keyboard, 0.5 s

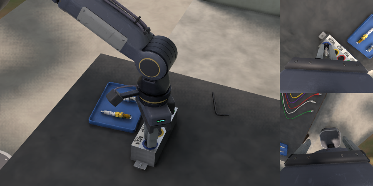R -462 471 500, 0 100 0, -96 0 -28, 110. L 48 682 663, 0 100 -1, -26 0 96, 15. Camera 751, 2 64 77, 100 -3 0

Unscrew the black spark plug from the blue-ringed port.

L> q60 x15
